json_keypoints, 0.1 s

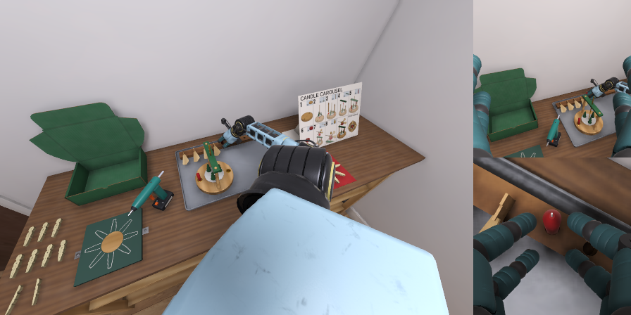R 440 -605 51, 58 -12 -81, -20 -98 0, 24, tips 19 -20 131, 19 20 131, -19 20 131, -19 -20 131. L 349 135 685, 47 -88 -7, -88 -47 -1, 112, tips 19 66 131, 19 -66 131, -19 -66 131, -19 66 131. Base. Head -63 49. Camera 88 -70 655, 30 -58 -76, -89 -46 0
{"right": {"points": [370.3, -590.5, 147.8, 444.2, -583.2, 50.9, 435.3, -626.4, 50.9], "thumb": [18.6, -20.2, 131.0], "index": [18.6, 20.2, 131.1], "middle": [-18.6, 19.9, 130.8], "ring": [-18.6, -20.1, 130.9]}, "left": {"points": [292.2, 239.9, 693.6, 291.1, 103.3, 684.5, 407.0, 165.9, 685.4], "thumb": [18.6, 66.1, 131.0], "index": [18.6, -66.1, 131.0], "middle": [-18.6, -66.1, 131.0], "ring": [-18.6, 66.2, 131.0]}, "base": [0.0, 0.0, 0.000], "head": [-1.091, 0.858]}

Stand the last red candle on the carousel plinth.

{"right": {"points": [370.3, -590.7, 147.7, 443.3, -586.7, 50.8, 435.9, -623.1, 50.8], "thumb": [18.5, -15.2, 131.1], "index": [18.6, 15.2, 131.1], "middle": [-18.6, 15.9, 130.8], "ring": [-18.6, -15.1, 130.9]}, "left": {"points": [292.5, 239.6, 693.4, 291.4, 103.0, 684.4, 407.3, 165.6, 685.4]}}
